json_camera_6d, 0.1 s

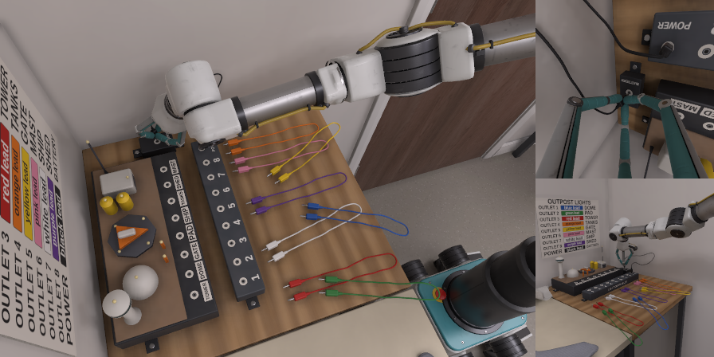R -259 -104 901, -46 17 87, -18 94 -28, 5, tips 0 -12 199, 4 2 198, -9 5 200. Base. Camera 802, 5 -51 -86
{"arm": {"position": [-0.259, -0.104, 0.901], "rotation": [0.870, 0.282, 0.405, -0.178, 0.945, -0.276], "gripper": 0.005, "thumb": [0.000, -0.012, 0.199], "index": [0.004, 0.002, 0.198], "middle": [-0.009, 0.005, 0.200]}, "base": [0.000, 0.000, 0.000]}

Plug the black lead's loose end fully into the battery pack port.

{"arm": {"position": [-0.259, -0.104, 0.901], "rotation": [0.870, 0.282, 0.404, -0.178, 0.945, -0.276], "gripper": 0.000, "thumb": [-0.001, -0.002, 0.196], "index": [0.002, 0.001, 0.198], "middle": [0.002, -0.007, 0.194]}, "base": [0.000, 0.000, 0.000]}
